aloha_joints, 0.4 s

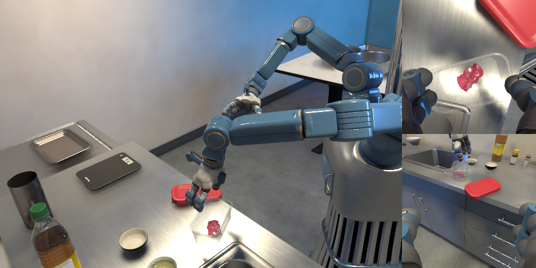R joints 48 46 45 113 49 34 -43, 499 -64 162, 29 92 -26, 95 -31 0, 110, tips 0 -67 116, 15 66 117, -15 66 117. L joints 46 53 57 69 121 -67 -113, 604 369 126, 25 -10 -96, -51 -86 -4, 80, tips 0 52 116, 15 -50 117, -15 -51 117. Torso joints 227. Camera 477 1164 751, 14 -87 -47, -99 -10 -10
[0.811, 0.921, 0.991, 1.196, 2.106, -1.170, -1.965, 0.70, 0.000, 0.052, 0.116, 0.015, -0.050, 0.117, -0.015, -0.051, 0.117, 0.834, 0.802, 0.787, 1.968, 0.850, 0.589, -0.750, 0.96, 0.000, -0.067, 0.116, 0.015, 0.066, 0.117, -0.015, 0.066, 0.117, 0.227]

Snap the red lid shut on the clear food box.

[0.767, 0.966, 1.019, 1.150, 2.083, -1.240, -2.245, 0.99, 0.000, 0.068, 0.116, 0.015, -0.068, 0.117, -0.015, -0.068, 0.118, 0.834, 0.802, 0.787, 1.968, 0.849, 0.589, -0.750, 0.96, 0.000, -0.067, 0.116, 0.015, 0.065, 0.117, -0.015, 0.066, 0.117, 0.227]
